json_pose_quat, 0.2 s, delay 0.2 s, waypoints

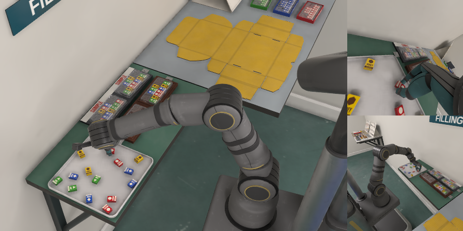R 498 -17 822, 0 0 -100, 27 -96 0, 5, tips 13 26 105, 13 51 106, 6 37 56. Base. Camera 72 717 1829, 21 -66 -72, -95 -31 1
{"arm": {"position": [0.498, -0.017, 0.822], "rotation": [0.001, 0.991, 0.136, 0.001], "gripper": 0.005, "thumb": [0.013, 0.026, 0.105], "index": [0.013, 0.051, 0.106], "middle": [0.006, 0.037, 0.056]}, "base": [0.000, 0.000, 0.000]}

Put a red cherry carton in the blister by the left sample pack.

{"arm": {"position": [0.495, -0.025, 0.849], "rotation": [0.014, 0.967, 0.253, -0.002], "gripper": 0.000, "thumb": [0.014, 0.032, 0.103], "index": [0.014, 0.044, 0.104]}}
